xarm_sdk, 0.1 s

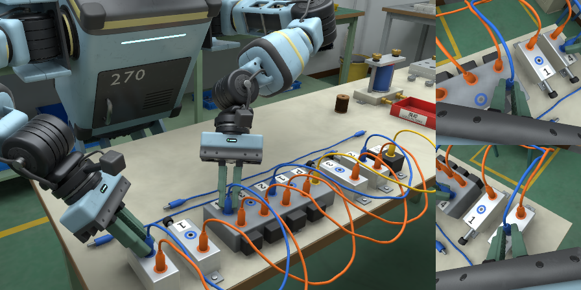R 602 -252 858, 44 48 -76, 74 -67 0, 12. L 587 -78 858, 49 -41 -76, -64 -77 1, 11. Base. Camera 1042 -428 1274, -72 51 -47, 58 82 1
right.set_servo_cartesian([602.5, -251.6, 857.6, 179.9, -40.3, 47.8])
right.set_gripper_position(89)
left.set_servo_cartesian([587.3, -78.3, 857.5, 179.5, -40.1, -39.3])
left.set_gripper_position(89)
base.move(0.0, 0.0, 0.0)

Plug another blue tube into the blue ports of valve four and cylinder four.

right.set_servo_cartesian([602.3, -251.7, 859.0, 179.9, -40.1, 47.8])
right.set_gripper_position(0)
left.set_servo_cartesian([587.5, -78.5, 857.9, 179.6, -40.1, -39.4])
left.set_gripper_position(3)
base.move(0.1, 0.0, 0.0)
